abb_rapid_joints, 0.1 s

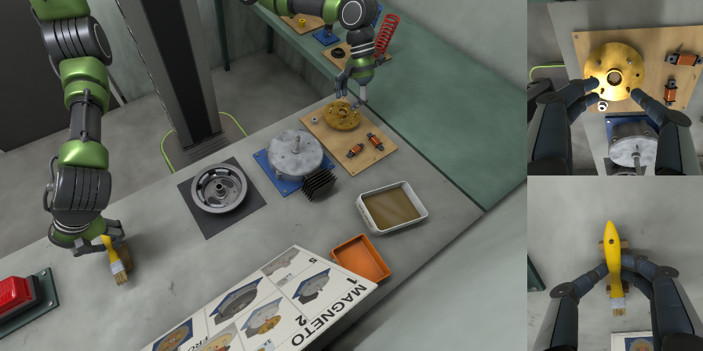R joints 17 18 71 -38 -78 -103, 551 -436 37, -1 1 -100, -1 100 1, 13, tips 0 -16 145, 12 14 146, -12 14 146. L joints 17 2 100 17 -66 153, 530 326 89, 0 0 -100, 99 -14 0, 43, tips 0 31 146, 12 -30 146, -12 -29 146. Torso joints 716. Base. Camera 884 -219 665, -40 28 -87, 54 84 1
T_ROB_R: MoveAbsJ [17.3,18.1,70.8,-38.5,-78.3,-103.4], vmax, fine, tool0;
T_ROB_R: g_MoveTo 12.9;
T_ROB_R: Set_thumb [0.0,-16.1,144.7];
T_ROB_R: Set_index [11.5,14.2,145.9];
T_ROB_R: Set_middle [-11.5,13.5,146.2];
T_ROB_L: MoveAbsJ [16.9,2.4,99.8,17.3,-65.7,153.2], vmax, fine, tool0;
T_ROB_L: g_MoveTo 43.3;
T_ROB_L: Set_thumb [0.0,30.7,145.6];
T_ROB_L: Set_index [11.5,-30.0,146.3];
T_ROB_L: Set_middle [-11.5,-29.3,146.2];
Set_torso [716.5];
Set_base [0.0,0.0,0.0];

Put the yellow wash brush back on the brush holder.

T_ROB_R: MoveAbsJ [17.1,18.2,68.2,-39.2,-76.4,-101.8], vmax, fine, tool0;
T_ROB_R: g_MoveTo 0.0;
T_ROB_R: Set_thumb [0.0,-7.1,141.6];
T_ROB_R: Set_index [11.5,7.1,144.0];
T_ROB_R: Set_middle [-11.5,4.7,143.1];
T_ROB_L: g_MoveTo 43.4;
T_ROB_L: Set_thumb [0.0,30.3,145.5];
T_ROB_L: Set_index [11.5,-29.9,147.1];
T_ROB_L: Set_middle [-11.5,-29.4,146.1];
